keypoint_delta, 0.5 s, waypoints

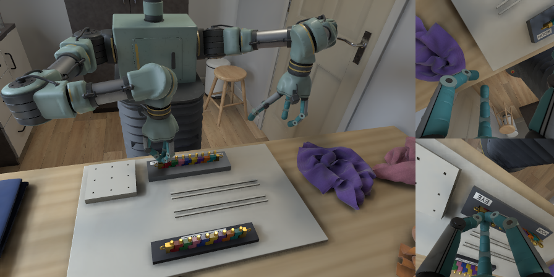R -101 515 559, 1 100 0, 97 -1 25, 0, tips 0 -6 147, 6 3 147, -6 3 146. L 256 422 651, 0 100 0, -97 0 -25, 86, tips 0 111 126, 18 -10 146, -18 -10 147. Base. Camera 584, 4 62 79, 100 -6 0

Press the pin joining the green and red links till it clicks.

R516480504499499501499499501t500509496i489494494m510494495 L500500499496500500504500502t500501499i501500500m499500501 B500500500
